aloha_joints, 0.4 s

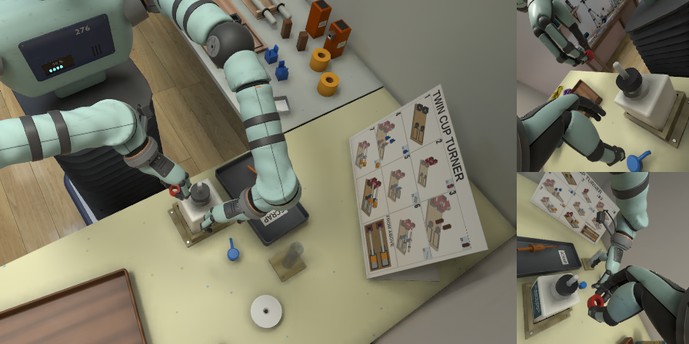R joints 115 43 -92 108 -128 69 -125, 492 29 230, 0 -1 -100, 89 45 0, 17, tips 13 24 104, 18 54 106, 3 53 105. L joints 112 27 -140 45 -143 -87 -85, 590 91 148, -1 0 -100, 39 92 0, 57, tips 13 -4 104, 17 -74 105, 4 -74 105. Torso joints 220. Base. Camera 842 -105 973, -33 36 -87, 59 80 10
[1.957, 0.471, -2.444, 0.790, -2.495, -1.527, -1.490, 0.71, 0.013, -0.004, 0.104, 0.017, -0.074, 0.105, 0.004, -0.074, 0.105, 2.003, 0.754, -1.598, 1.893, -2.242, 1.196, -2.187, 0.21, 0.013, 0.024, 0.104, 0.018, 0.054, 0.106, 0.003, 0.053, 0.105, 0.220, 0.000, 0.000, 0.000]

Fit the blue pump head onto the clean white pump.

[1.765, 0.377, -2.467, 0.555, -2.476, -1.356, -1.397, 0.71, 0.012, -0.005, 0.104, 0.018, -0.075, 0.105, 0.003, -0.075, 0.105, 2.034, 0.532, -1.616, 1.732, -2.301, 1.298, -2.032, 0.03, 0.014, 0.035, 0.102, 0.017, 0.046, 0.103, 0.004, 0.049, 0.104, 0.220, 0.000, 0.000, 0.000]
